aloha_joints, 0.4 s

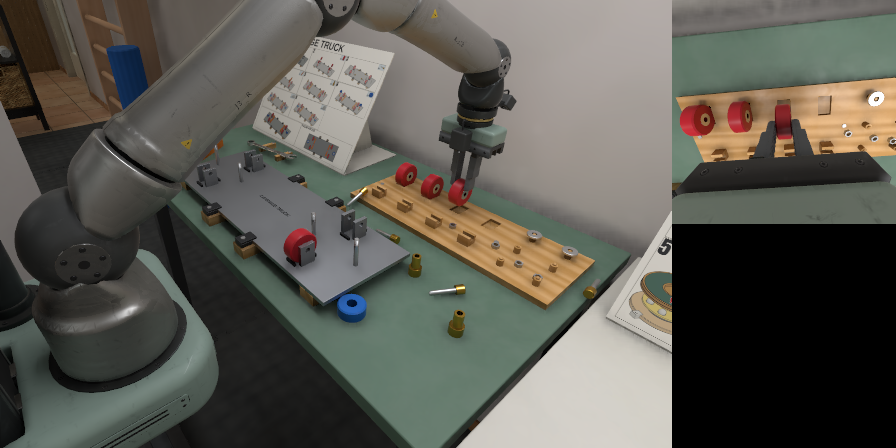R joints 9 46 6 69 -5 65 -3, 680 -56 50, 0 0 -100, 2 -100 0, 22. Torso joints 476. Base. Camera 27 -465 423, 53 65 -55, 78 -62 1
[0.150, 0.809, 0.110, 1.207, -0.086, 1.129, -0.057, 0.20, 0.476, 0.000, 0.000, 0.000]

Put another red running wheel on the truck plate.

[0.172, 0.591, 0.141, 1.533, -0.090, 1.025, -0.028, 0.11, 0.476, 0.000, 0.000, 0.000]
